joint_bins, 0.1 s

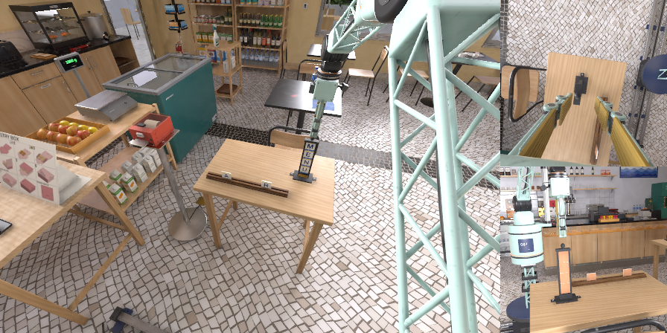R joints -12 47 73 0 60 -78, 951 193 348, 1 0 -100, -100 1 -1, 60. Torso joints 205. Base. Camera 60 235 880, 70 22 -68, 30 -95 0

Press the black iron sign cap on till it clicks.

127 121 140 128 123 129 87 128 128 128 128
